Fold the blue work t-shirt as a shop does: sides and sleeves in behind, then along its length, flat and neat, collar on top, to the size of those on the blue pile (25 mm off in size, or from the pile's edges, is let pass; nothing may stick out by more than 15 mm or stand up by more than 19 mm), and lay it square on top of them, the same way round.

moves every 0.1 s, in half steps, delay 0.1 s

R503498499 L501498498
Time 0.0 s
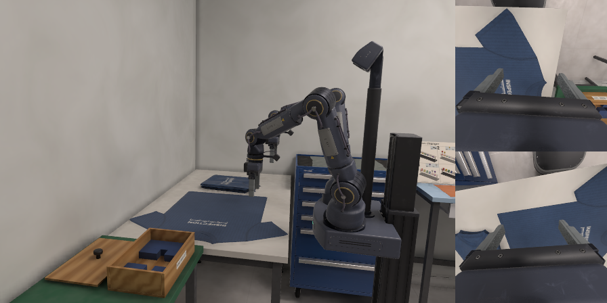C510 R563588693500600500474500404110e636505678 L530603591500600500474500403110e579508542

R503492499 L501492498
R501478498e500482500 L503480499e500482500
R501462498e498464499 L503464499e500464500
R501454498e497454501 L503454499e499454502
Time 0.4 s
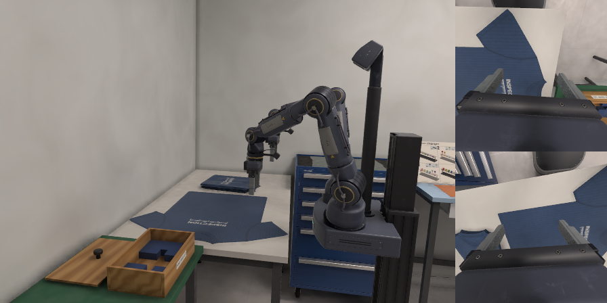C510 R563585693500600500474500404110e637504678 L530600591500600500474500403110e580507542

R501460498e497456501 L501460498e497458501
R503472499e497466501 L501470498e496468502
hold
hold
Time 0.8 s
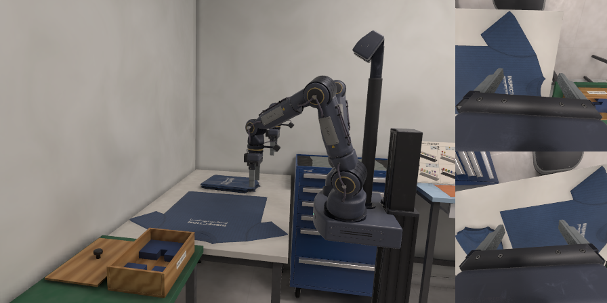C510 R564578693500600500474500404110e636495678 L530592591500600500474500403110e579498542

hold
R501496498
hold
hold
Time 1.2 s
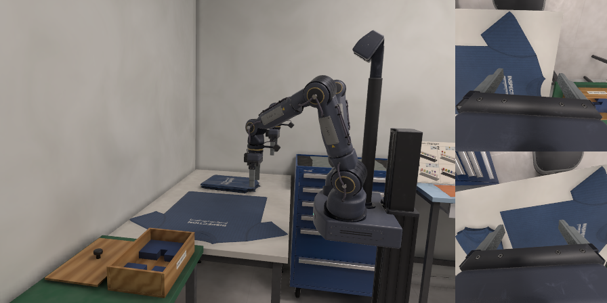C510 R564578693500600500474500404110e636495678 L530593591500600500474500403110e579498542

hold
B501498500
B507492502
B515482505
B524471507
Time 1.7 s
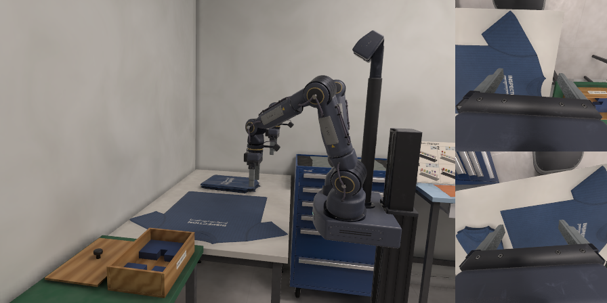C510 R562578695500600500474500403110e636495679 L529592593500600500474500403110e579498543

B531462509
B537455511
B540452512
B541452512
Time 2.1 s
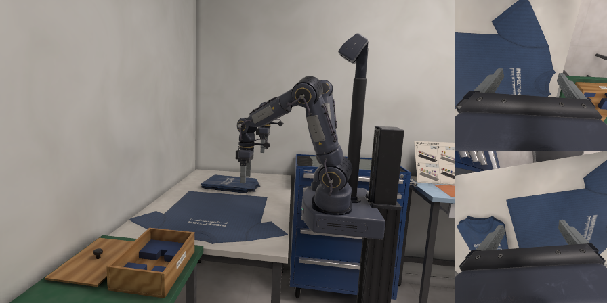C510 R551578712500600500477500403110e625495696 L520593609500600500477500403110e572498559

B540452512
B535458510
B530463509
B522473506
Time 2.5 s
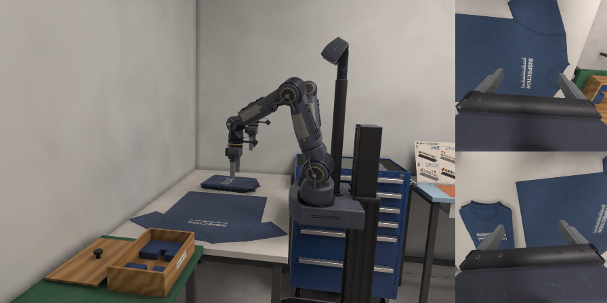C510 R537578732500600499480499402110e612495718 L510593628500600500480500402110e563498579

B513484504
hold
hold
hold
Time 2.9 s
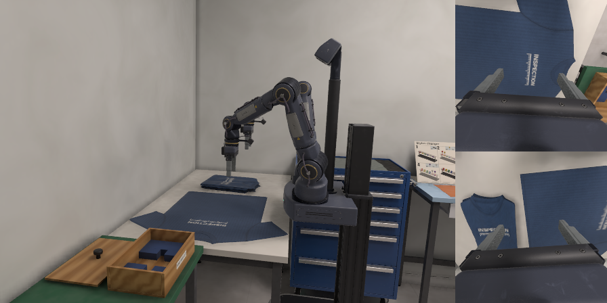C510 R532578737500600500481500402110e607495727 L507593633500600500481500402110e560497587

hold
hold
hold
hold
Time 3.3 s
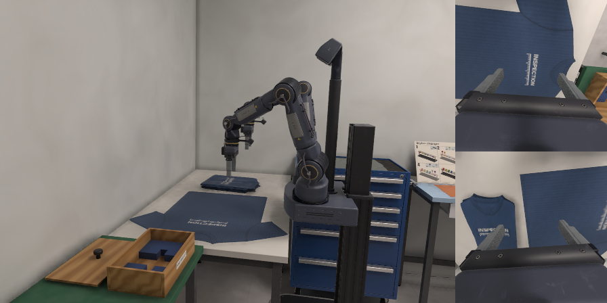C510 R532578737500600500481500402110e606495727 L507593633500600500481500402110e559498587

R497502501500496500500 L498502496500504500500
R492508502500492500497 L490506494500508500497
R484514504500488500500 L482510492500512500500
R481516505500486500500 L479512488500514500495
R478518506500482500500 L476512486500518500500
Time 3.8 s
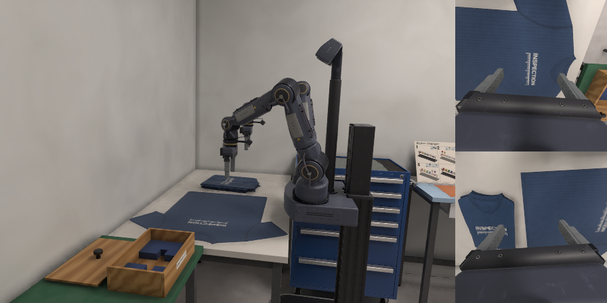C510 R531580737500600499486500401110e604495727 L505594632500600500476500403110e558498587

R474522506500480500500 L471514486500520500496
R468526507502476501495 L468518484502524501500
R464530509501474503491 L463522481502526501497
R463532511499472502500 L461524480500528500500
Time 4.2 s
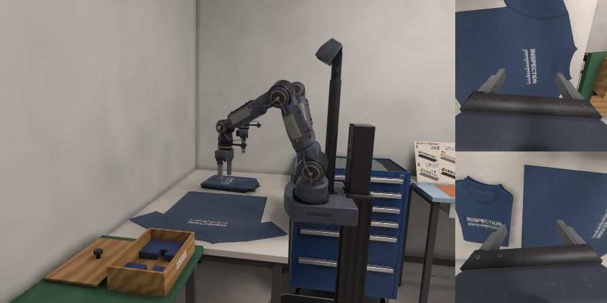C510 R525585739501600500500500400102e596496727 L498597629500600500462500407101e553501587

R459534511500470500496 L456524479499532502496
R458534513500468500500 L455524478499532502500
R456536512502466501497 L453526477500532500496
R458536513501468503500 L455526478500532500500
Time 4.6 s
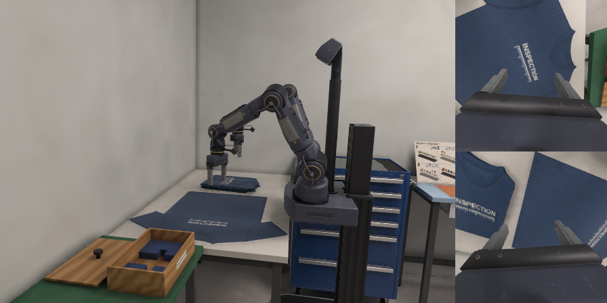C510 R516592741501600499521499402094e586500729 L489602625500600500443500418094e546505587

R459536511500468500496 L455526478500532500497
R459534511500468500500 L456524477501532503500
R458534513500468500496 L456524477501532503496
R458534513501468503500 L456524477500532500500
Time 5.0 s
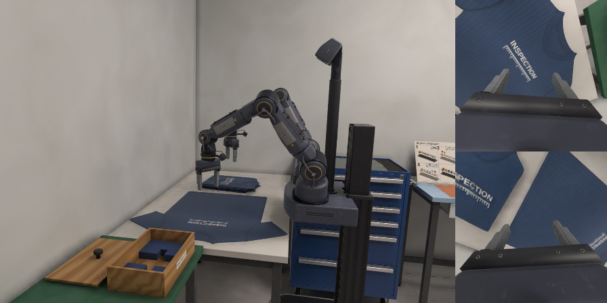C510 R507600744501600500544499410087e576505731 L479608620501600500426500433087e539511586

R456536512501468503497 L453526477500532500496
R456536512500468500500 L453526477500532500500
R458536513500468500496 L455526478499532502497
R460534514502470501500 L456524479499532502500
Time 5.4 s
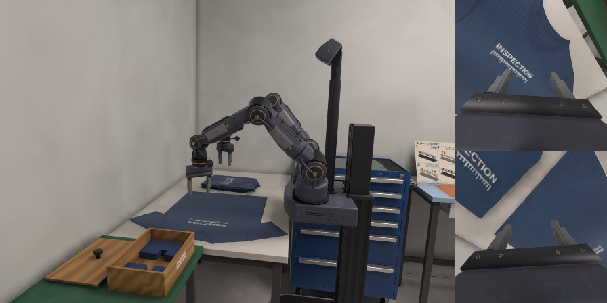C510 R498607746501600500563499423080e566513734 L469613615501600500412501452079e532518585

R459534511501470503496 L456524479502532501496
R457536510499468502500 L455526478502530501500
R456536512500468500496 L455526478500530500496
R458536513500468500500 L453526477499532502500
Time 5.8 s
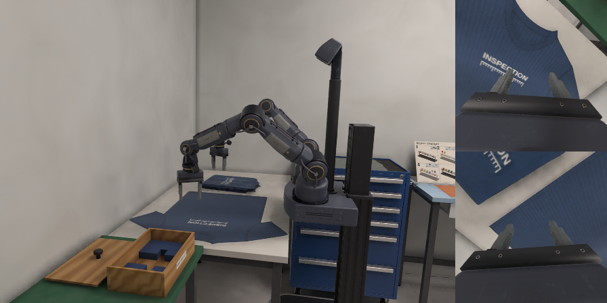C510 R490614749500600500577500436072e558521736 L461618612501600500404501470072e525526584

R461534512502468501497 L455524478499532502497
R461532512501470503500 L459522479500530500500
R463530511499472502500 L462520482502528501500
R467526509500476500500 L464520482502524501500
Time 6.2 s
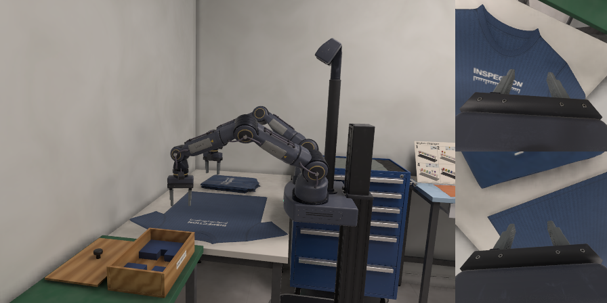C510 R480622752500600500591500458065e550532737 L450624607501600500400501496065e519536584

R470524508502478501496 L468518484499522502496
R475520507502480501500 L473514487499520502500
R480518507499484502500 L478512490499516502500
R485512505499488502500 L484508491500512500500
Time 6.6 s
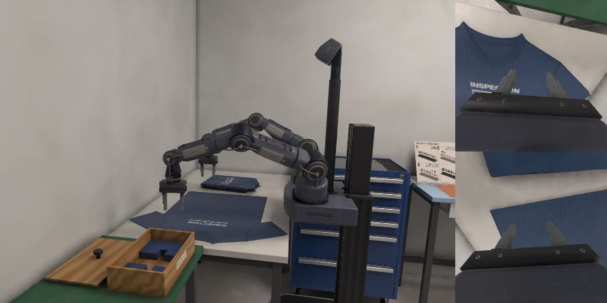C510 R473628753500600500597500474061e545541738 L443628604500600500401500512061e515544584

R489510503500490500500 L488506493500510500500
R495506501 L493502496
L501502498
hold
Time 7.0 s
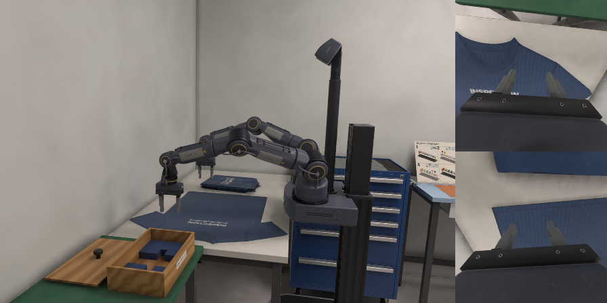C510 R470630754500600500598500481061e543546737 L440630602500600500402500519061e514549585

hold
hold
hold
R503496499
L503496499
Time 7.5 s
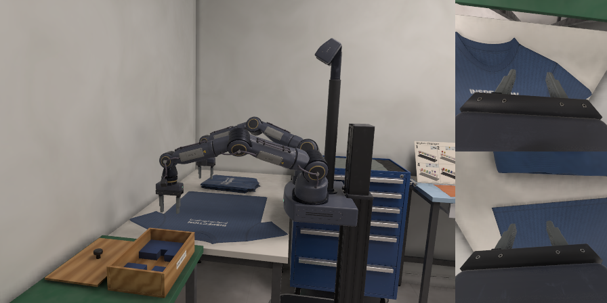C510 R470630754500600500598500481061e543546737 L440630602500600500402500519061e514549585

hold
R504498498
hold
R503498499
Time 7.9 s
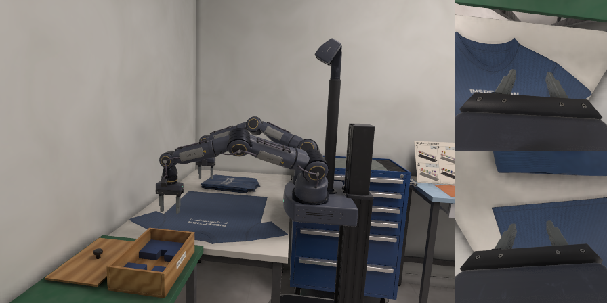C510 R470630754500600500598500481061e543546737 L440630602500600500402500519061e514548585

R502500501 L503500499
R502506501 L503506499
R501512503 L501512498
R501516503 L499516497
R500520504 L498520496
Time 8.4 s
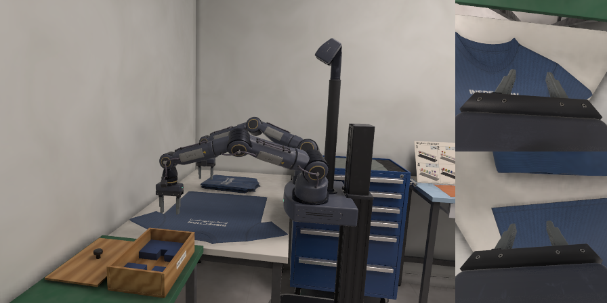C510 R470631755500600500598500481061e542547738 L440631602500600500402500519061e513549585

R500524504 L498524496
R499528506 L499530497
R500532504 L497532498
R500534504 L499534497
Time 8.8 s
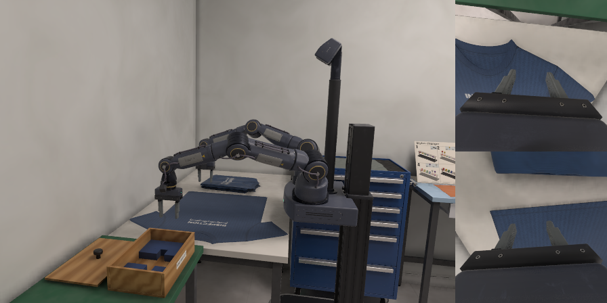C510 R469637755500600500598500481061e541551738 L439636601500600500402500519061e512553586

R501536503 L499534497
R501534503 L501534498
R501534503 L500534500
R502532501 L502532501
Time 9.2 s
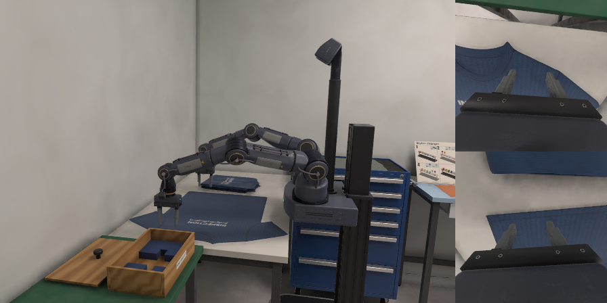C510 R469644756500600500598500481061e540556738 L438644601500600500402500519061e511558586

R503532499 L503530499
R503526499 L503526499
R503522499 L503522499
R503518499 L503518499
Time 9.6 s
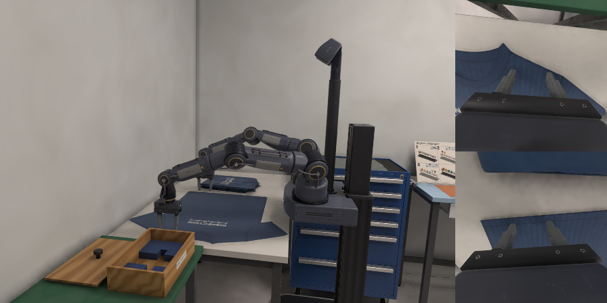C510 R469651757500600500598500481061e539561738 L438651601500600500402500519061e510563587

R503514499 L503516499
R503508499 L503510499
hold
R503500499500500500497 L503498499500500500497
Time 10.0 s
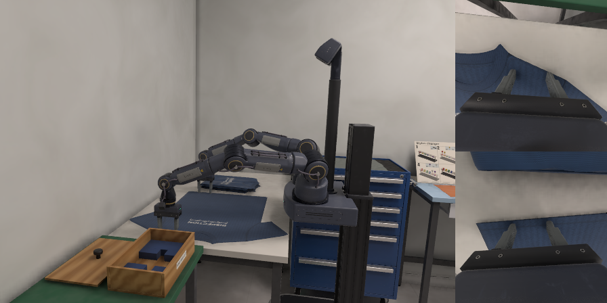C510 R469654757500600500598500481061e538563738 L438654601500600500402500519061e510565588

L503498499500500500496
R503498499 L502498501500500500509
R503498499500500500496
R503498499500500500509
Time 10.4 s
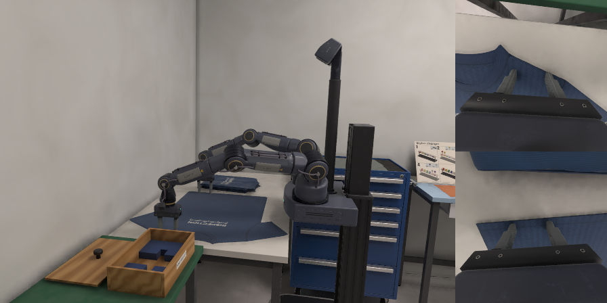C510 R469654757500600500598500481061e538564738 L438654601500600500402501519057e510566588

hold
hold
hold
hold
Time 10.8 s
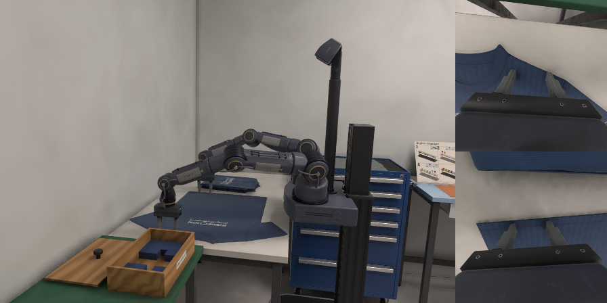C510 R469654757500600500598499481060e538564738 L438654601500600500402501519060e510566588

hold
R503500499 L503500499
R503502499 L503502499
R503504499 L503504499
R503504499
L504504500
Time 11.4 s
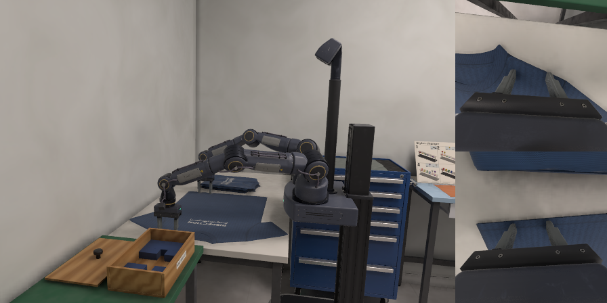C510 R469654757500600500598500481060e538564738 L438654601500600500402500519060e510566588

hold
hold
R503504499500500500494 L503504499500500500494
hold
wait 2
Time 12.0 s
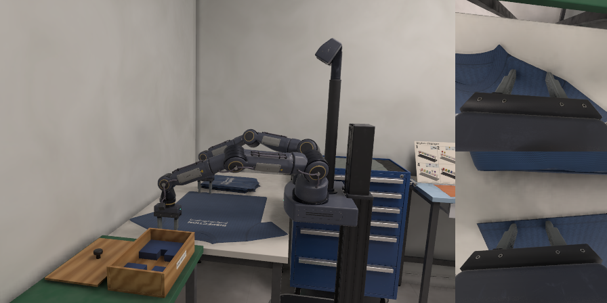C510 R469654757500600500598500481054e538564738 L438654601500600500402500519060e510566588

hold
hold
R505504499500500500494 L504504500500500500493
hold
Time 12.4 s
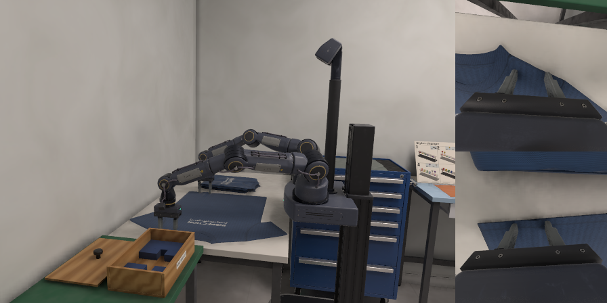C510 R469654757500600500598500481054e538564738 L438654601500600500402500519054e510566588

hold
hold
R504504498500500500494 L503504499500502500494
hold
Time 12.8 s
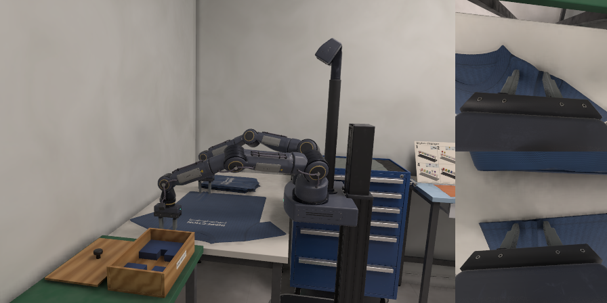C510 R469654757500600500598500481048e538564738 L438654601500600500402500519047e510566588

R503504499 L503504499500500500500
hold
R503504499500500500493 L503504499500500500494
hold
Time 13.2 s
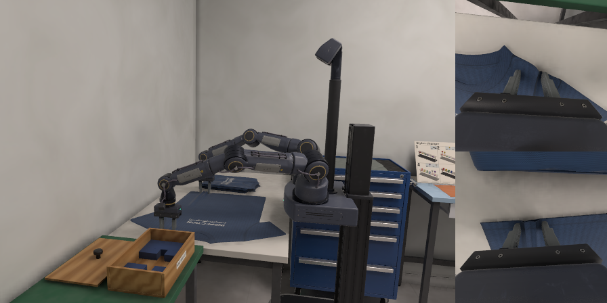C510 R469654757500600500598500481042e538564738 L438654601500600500402500519041e510566588

hold
hold
R503504499500500500494 L503504499499500502494
hold
L504504500500500500500
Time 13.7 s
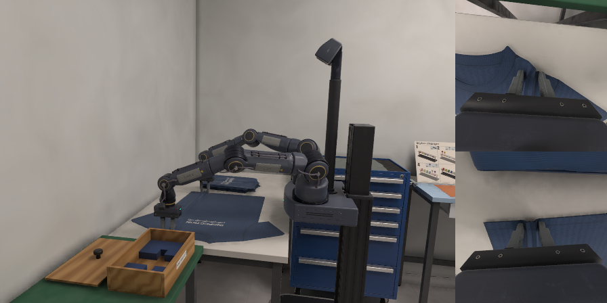C510 R469654757500600500598500481029e538564738 L438654601500600500402500519030e510566588

hold
R504504498500500500494 L503504499500500500494
hold
hold
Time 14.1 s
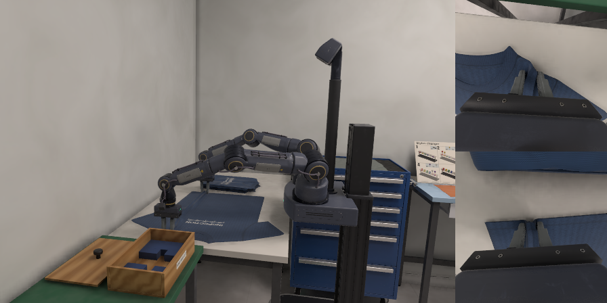C510 R469654757500600500598500480023e538564738 L438654601500600500402500519024e510566588

hold
R503504499498500499494 L503504499500500500494
hold
hold
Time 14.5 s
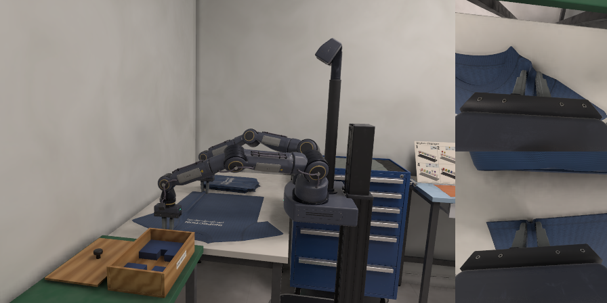C510 R469654757500600500598500480018e538564738 L438654601500600500402500519018e510566588

hold
R504504500500500500494 L503504499500500500493
hold
hold
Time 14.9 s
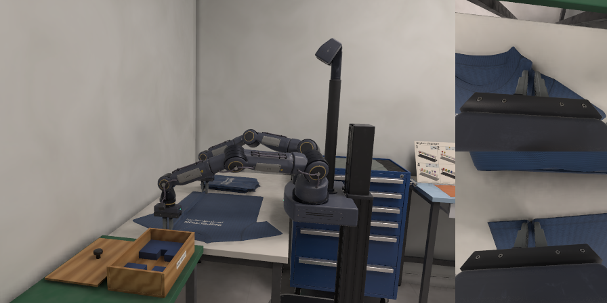C510 R469654757500600500598500480012e538564738 L438654601500600500402500519011e510566588

hold
R504504498500500500496 L503504499500500500497
L503504499500500500504
hold
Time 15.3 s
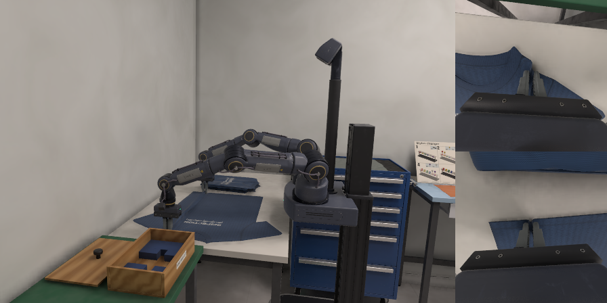C510 R469654757500600500598500480007e538564738 L438654601500600500402500519007e510566588

L504504500499500502490
hold
hold
hold
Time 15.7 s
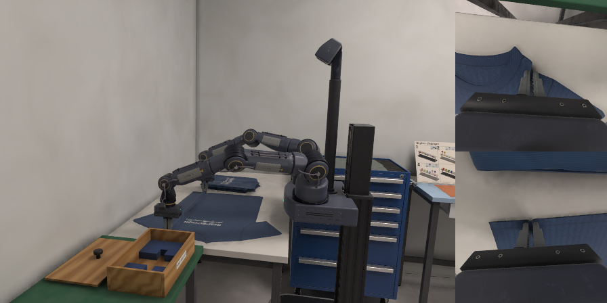C510 R469654757500600500598500480007e538564738 L438654601500600500402500519004e510565587

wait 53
R503496499 L503496499
R503488499501500503500 L503488499
R503476499 L503476499501500503500
R503466499501500505500 L503466499501500505500
R503458499501498505500 L501456498500500507500
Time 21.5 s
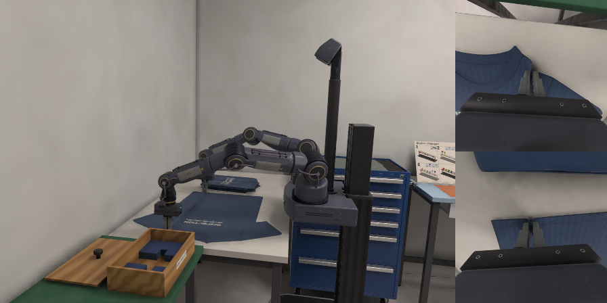C510 R469652757499600500598501480007e539561738 L438652601499600500402499519004e510563587

R502452501500500507500 L500452500500500507500
R500446500500500507500 L500446500502500508500
R500442500502500508500 L500444500502500508500
R498440499503500511500 L498440499503500511500
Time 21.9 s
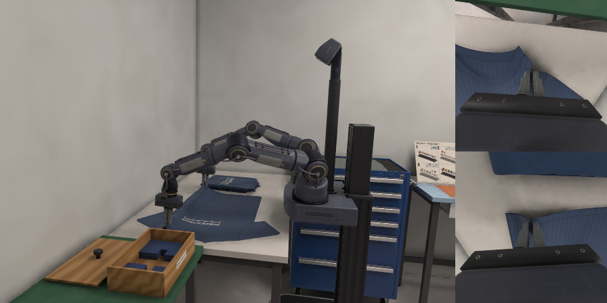C510 R468642757494600501598506481007e542552739 L438642601493600501402493519004e512554584

R497440501504500514500 L499440502504502514500
R497442501503500515500 L497440501503500515500
R497440501502500517495 L496438500503500515500e523458481
R497438501503500518500 L496438500504500516500
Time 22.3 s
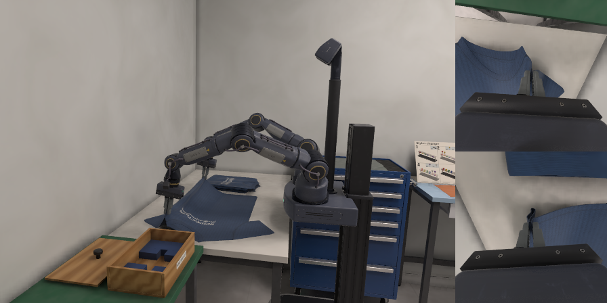C510 R467630757484599503597517481007e547541740 L437630601484599503403484519004e516543581

R496440502503500518500 L496440500503500518500
R495438501503500518500 L495438501503500518500
R495440501503500515500 L494440503503500518500
R493438500504500516500 L494438503503500518500
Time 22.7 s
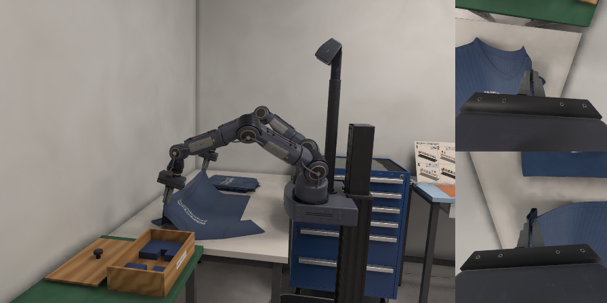C510 R466617757471596506594529481005e553531741 L435617602472596505406472519004e522534577

R493440500503500518500 L495440501504500516500
R492438502503500518500 L493438500504500516500
R492438502503500518500 L493440500503500518500
R492442502503500518500 L492442502503500518500
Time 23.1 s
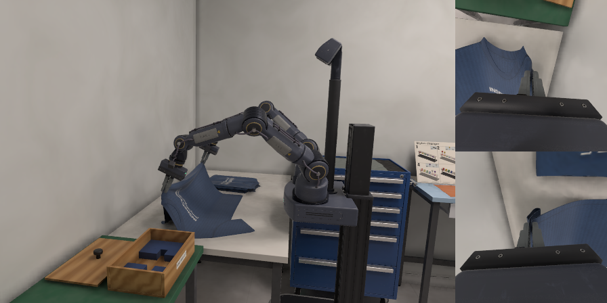C510 R464605758460591508590541482005e559523740 L434605602461592508410460517004e527527575

R495448501503500515500 L492448502503500515500
R495456501502500513500 L493454500502500513500
R496462500503500511500 L496462500503500511500
R497470501502500508500 L497468501501500510500
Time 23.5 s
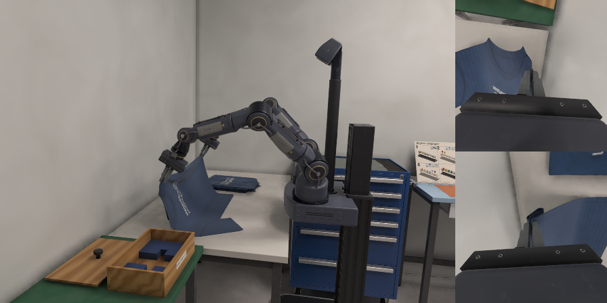C510 R462595758451587509585550483005e564518740 L432595602452587509415451517004e532522574

R499476502503500506500 L500478500500500507500
R499486502 L500486500
R500494500501500503500
L501498498502500501500
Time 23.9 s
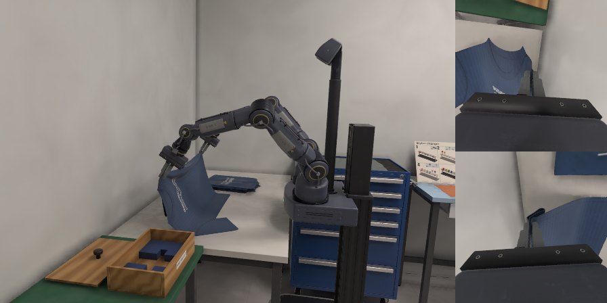C510 R462591758448585511583553484005e566516739 L431591602448585510417447517004e534519574

hold
hold
hold
hold
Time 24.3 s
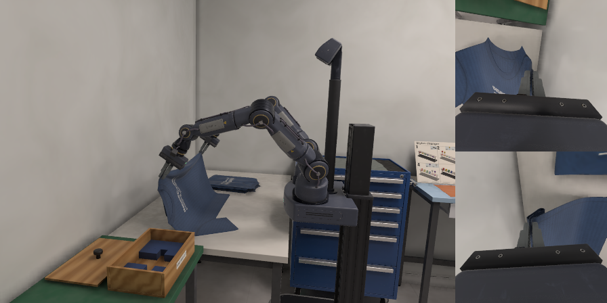C510 R462591758448585510583553484005e566516739 L431591602448585510417447516004e534520573

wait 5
R500490500501500503500 L500490500501500503500
R497480501501500505500 L497482501501500505500
R495470501502500508500 L495472501502500508500
R495466501501500510500 L495466501501500510500
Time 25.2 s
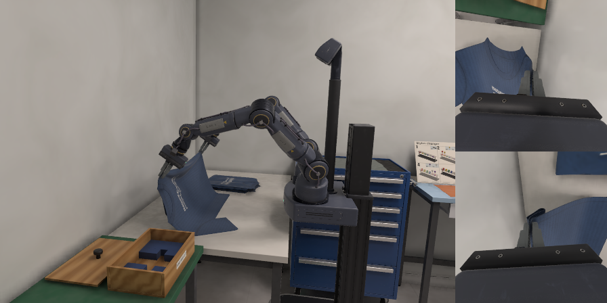C510 R461590758447584511582554484005e566516739 L431590602447584511418446516004e534519573

R492458502502500513500 L492456502502500513500
R489452503503500515500 L489450503503500515500
R487444502503500518500 L487444502503500518500
R485440503504500521500 L486440501503500518500
